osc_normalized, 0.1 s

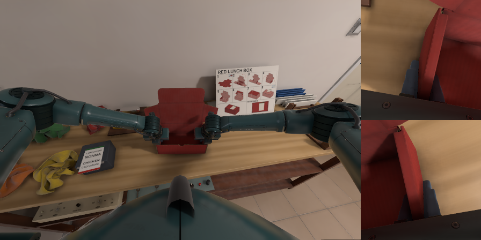R 497 -121 823, 37 1 -93, 1 -100 -1, 9. L 495 109 823, 38 1 -93, 3 -100 0, 9. Base. Head 0 44. Camera 105 0 1339, 72 0 -69, 0 -100 0

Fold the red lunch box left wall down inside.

[0.000, 0.000, 0.000, 0.000, 0.000, 0.000, 0.92, 0.000, 0.000, 0.000, 0.000, 0.000, 0.000, 0.87, 0.000, 0.000, 0.000, 0.000, 0.000]
